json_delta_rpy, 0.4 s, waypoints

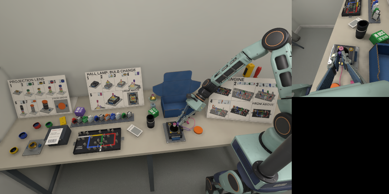R 303 377 102, -27 63 -73, 92 40 0, 11. Base. Camera -296 610 896, 73 -3 -68, -10 -99 -5

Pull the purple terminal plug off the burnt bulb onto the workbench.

{"arm": {"position": {"x": -0.2, "y": -1.3, "z": 13.4}, "rotation": {"roll": 0.1, "pitch": 0.0, "yaw": -0.1}, "grip": 0.00}, "base": {"forward": -0.1, "left": 0.1, "turn_left": 0.0}}
